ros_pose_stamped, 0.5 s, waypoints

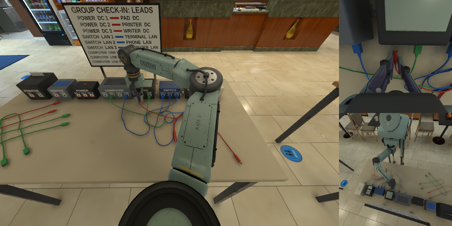R 789 173 847, 3 0 -100, 2 -100 0, 9. Base. Head 0 46. Camera 237 0 1294, 70 0 -72, 0 -100 0
pose: {position: {x: 0.7895, y: 0.1729, z: 0.8470}, orientation: {x: 1.000, y: 0.010, z: 0.015, w: 0.001}}
gripper: {position: 0.0093}
base: {forward: 0.0000, left: 0.0000, turn_left: 0.000}
head: {pan: -0.001, tilt: 0.801}

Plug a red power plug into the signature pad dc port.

pose: {position: {x: 0.7986, y: 0.1719, z: 0.8471}, orientation: {x: 1.000, y: 0.014, z: 0.015, w: 0.001}}
gripper: {position: 0.0000}
base: {forward: 0.0002, left: 0.0000, turn_left: 0.000}
head: {pan: 0.001, tilt: 0.801}
